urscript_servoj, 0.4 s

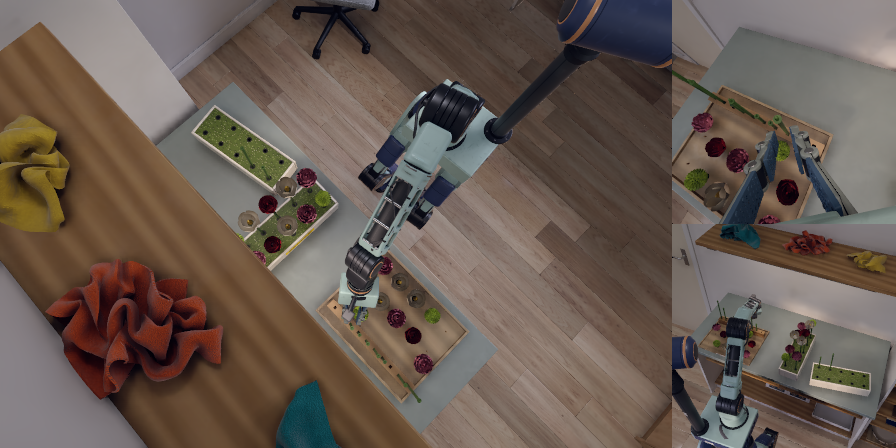R joints -4 31 8 89 16 34 -37, 670 164 202, 41 29 -87, 58 -82 0, 22. Torso joints 302. Base. Camera 647 80 1260, -13 -12 -98, -66 75 0
servoj([-0.0623, 0.5349, 0.1339, 1.5615, 0.2708, 0.5918, -0.6435])
rq_move(215)
set_torso([0.302])
set_base([0.000, 0.000, 0.0000])

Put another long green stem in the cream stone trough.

servoj([-0.0665, 0.5467, 0.1357, 1.5549, 0.2711, 0.5803, -0.6424])
set_base([0.000, 0.000, -0.0002])
